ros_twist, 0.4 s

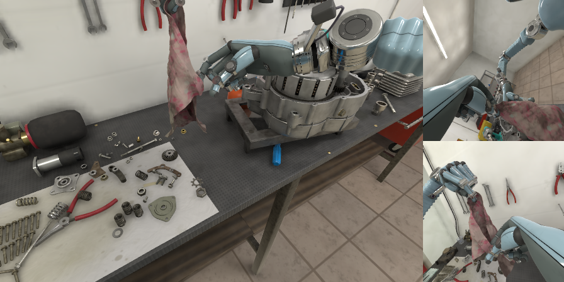R 494 -146 1160, -26 79 -56, 95 32 0, 8, tips 17 66 127, 16 112 128, 7 69 82, -12 63 72, -22 61 63. L 541 -96 1292, 22 -41 -88, 50 82 -26, 0, tips 16 -78 126, 19 -89 127, 7 -72 68, -10 -65 58, -22 -63 51. Head -19 41. Camera 126 -27 1357, 71 -24 -66, -32 -95 0

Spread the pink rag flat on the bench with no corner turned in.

right_twist: {linear: {x: -0.014, y: 0.026, z: -0.004}, angular: {x: 0.00, y: 0.00, z: 0.00}}
right_gripper: {position: 0.009}
right_thumb: {thumb_x: 0.000, thumb_y: 0.000, thumb_z: 0.000}
right_index: {index_x: 0.000, index_y: 0.000, index_z: 0.000}
right_middle: {middle_x: -0.001, middle_y: 0.002, middle_z: 0.000}
right_ring: {ring_x: 0.000, ring_y: 0.000, ring_z: 0.000}
right_little: {little_x: 0.000, little_y: 0.000, little_z: 0.000}
left_twist: {linear: {x: 0.000, y: 0.000, z: 0.000}, angular: {x: 0.00, y: 0.00, z: 0.00}}
left_gripper: {position: 0.000}
left_thumb: {thumb_x: 0.000, thumb_y: 0.000, thumb_z: 0.000}
left_index: {index_x: 0.000, index_y: 0.000, index_z: 0.000}
left_middle: {middle_x: 0.000, middle_y: 0.000, middle_z: 0.000}
left_ring: {ring_x: 0.000, ring_y: 0.000, ring_z: 0.000}
left_little: {little_x: 0.000, little_y: 0.000, little_z: 0.000}
head: {pan: 0.00, tilt: 0.00}
